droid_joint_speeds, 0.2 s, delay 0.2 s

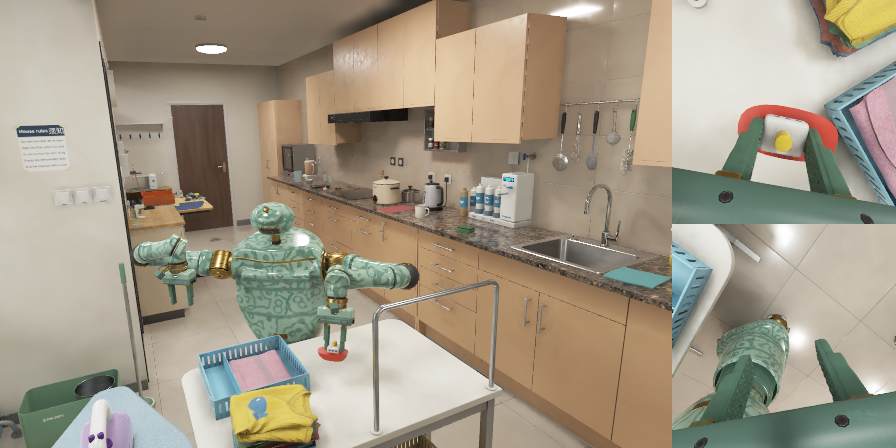R joints 150 78 -104 137 -109 130 21, 340 -311 209, -1 0 -100, -13 -99 0, 60. L joints 111 62 -83 117 122 -108 -102, 521 276 149, 26 -5 -96, -19 -98 0, 39. Torso joints 200. Base. Camera 1735 454 824, -97 -13 -22, -12 99 -3

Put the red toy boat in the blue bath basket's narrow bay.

[0.00, 0.01, -0.01, -0.01, -0.02, 0.00, -0.02, 0.46, 0.00, -0.02, -0.01, -0.01, 0.00, -0.01, 0.01, 0.67, 0.000, 0.000, 0.000, 0.00]
